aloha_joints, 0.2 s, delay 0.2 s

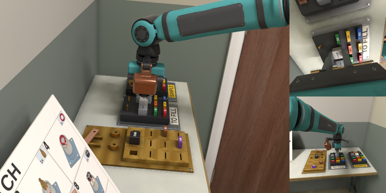R joints 47 -2 113 0 69 -119, 442 -404 59, 0 0 -100, -95 31 0, 27. Camera 710 424 521, -27 -84 -46, -96 27 7
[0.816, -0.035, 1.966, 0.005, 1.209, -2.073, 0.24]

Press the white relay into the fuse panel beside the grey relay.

[0.814, -0.024, 1.991, 0.003, 1.176, -2.071, 0.00]
